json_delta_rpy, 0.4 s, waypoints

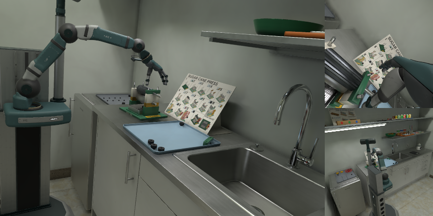R 249 640 1121, 22 5 -97, 2 100 5, 96, tips 15 -12 123, 21 106 124, 4 106 125. Base. Camera 1531 -192 1371, -79 56 -25, 54 83 12

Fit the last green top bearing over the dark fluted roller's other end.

{"arm": {"position": {"x": 69.4, "y": 25.2, "z": 9.0}, "rotation": {"roll": 6.3, "pitch": 13.4, "yaw": -20.0}, "thumb": {"thumb_x": 0.0, "thumb_y": -0.4, "thumb_z": -0.3}, "index": {"index_x": 0.0, "index_y": 0.1, "index_z": 0.0}, "middle": {"middle_x": 0.1, "middle_y": 0.0, "middle_z": 0.0}}}
